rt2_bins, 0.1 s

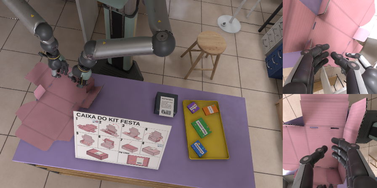R 499 -65 899, 7 0 -100, -99 -9 -7, 10, tips 0 -15 147, 23 13 148, 0 12 148, -23 12 147. L 516 60 940, 14 -35 -93, 35 -86 38, 3, tips 0 11 145, 23 -10 147, 0 -10 147, -23 -10 147. Base. Camera 907 504 1899, -44 -10 -89, -41 91 10

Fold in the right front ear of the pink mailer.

0 124 115 136 126 113 160 245 128 128 128 128 128 128 128 128 128 128 128 128 127 127 119 135 131 154 247 128 128 128 128 128 128 128 128 128 128 128 128 128 128 128
